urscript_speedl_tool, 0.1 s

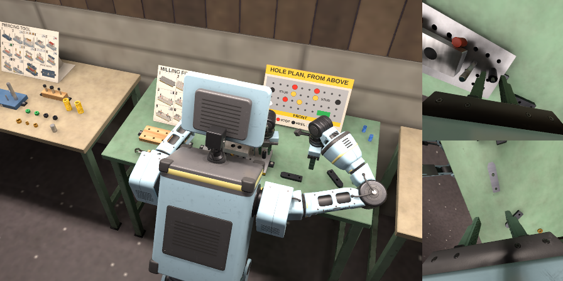R 385 1295 1078, 1 100 0, 33 0 94, 55. L 202 1401 1231, 0 100 0, 100 0 -8, 30. Base. Camera 1468, -3 73 68, 100 4 0

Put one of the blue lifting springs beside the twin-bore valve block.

speedl(in_tool([-0.131, 0.115, -0.046, 0.00, 0.00, 0.00]), a=5) # right
rq_move(176) # right
speedl(in_tool([-0.001, -0.002, -0.170, 0.00, 0.00, 0.00]), a=5) # left
rq_move(186) # left
set_base([0.000, 0.000, 0.00])
